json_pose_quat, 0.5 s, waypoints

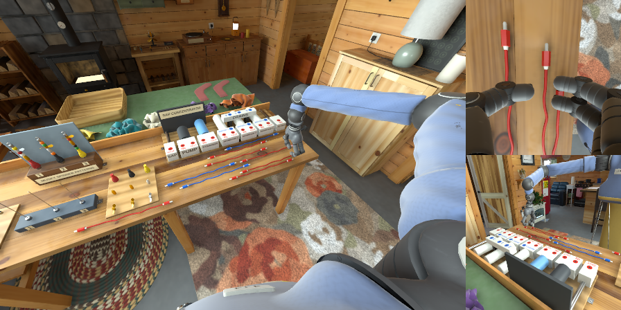R 730 -554 49, 3 -19 -98, -100 -8 -1, 24, tips 0 -24 158, 15 23 160, -15 23 160. Base. Head -16 46. Camera 120 -16 761, 67 -19 -71, -28 -96 0
{"arm": {"position": [0.730, -0.554, 0.049], "rotation": [0.060, 0.732, -0.675, 0.074], "gripper": 0.024, "thumb": [0.000, -0.024, 0.158], "index": [0.015, 0.023, 0.160], "middle": [-0.015, 0.023, 0.160]}, "base": [0.000, 0.000, 0.000], "head": [-0.279, 0.801]}

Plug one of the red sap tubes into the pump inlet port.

{"arm": {"position": [0.728, -0.582, 0.016], "rotation": [0.062, 0.730, -0.677, 0.074]}}
